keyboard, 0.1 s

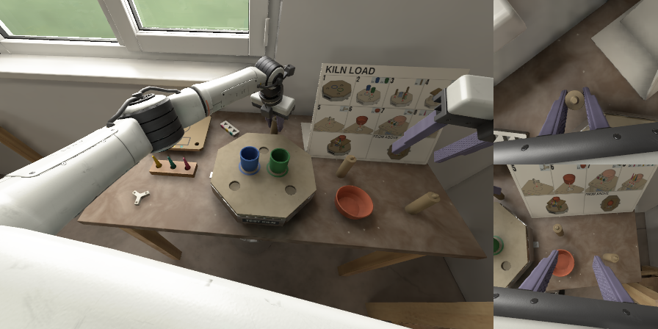R 356 285 250, 9 95 29, 95 0 -30, 68. L 110 468 537, 21 93 31, 82 0 -57, 29. Base. Camera 523, 0 80 60, 100 0 0

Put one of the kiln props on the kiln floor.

L> r14 x29
